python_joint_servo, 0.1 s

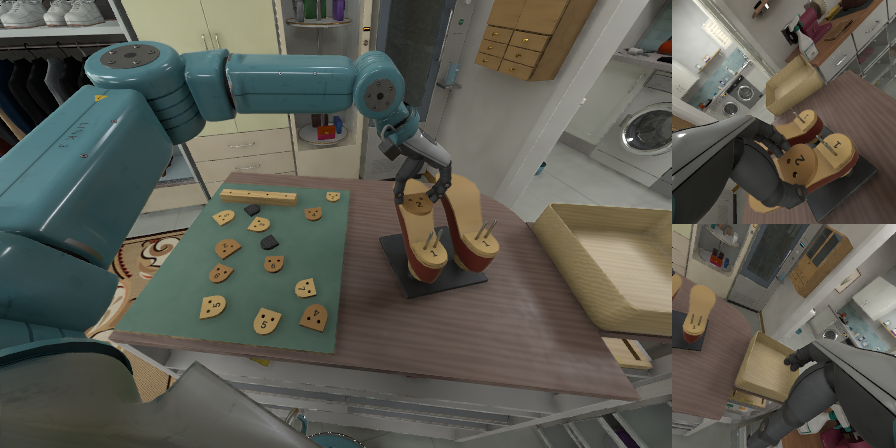R joints 144 75 -95 108 94 -95 34, 420 -379 403, 0 0 -100, 100 0 0, 96, tips 15 -12 123, 21 106 124, 4 106 125. L joints 110 32 -99 93 97 -52 8, 539 63 218, 0 1 -100, -61 79 1, 51, tips 15 -12 124, 24 -78 125, 7 -78 125. Torso joints 333. Base. Head 27 45. Camera 132 36 512, 64 32 -70, 45 -89 0
right.servo_j([2.507, 1.301, -1.651, 1.886, 1.648, -1.650, 0.588])
right.gripper.move(0.096)
right.move_thumb(0.015, -0.012, 0.123)
right.move_index(0.021, 0.106, 0.124)
right.move_middle(0.004, 0.106, 0.125)
left.servo_j([1.928, 0.566, -1.725, 1.618, 1.688, -0.910, 0.147])
left.gripper.move(0.051)
left.move_thumb(0.015, -0.012, 0.124)
left.move_index(0.024, -0.078, 0.125)
left.move_middle(0.007, -0.078, 0.125)
torso.move(0.333)
base.move(0.000, 0.000, 0.000)
head.move(0.463, 0.778)

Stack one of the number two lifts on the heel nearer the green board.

right.servo_j([2.508, 1.301, -1.650, 1.887, 1.649, -1.650, 0.589])
left.servo_j([1.912, 0.523, -1.740, 1.616, 1.630, -0.879, 0.231])
left.gripper.move(0.037)
left.move_thumb(0.016, -0.023, 0.124)
left.move_index(0.024, -0.073, 0.124)
left.move_middle(0.006, -0.073, 0.124)
head.move(0.461, 0.777)
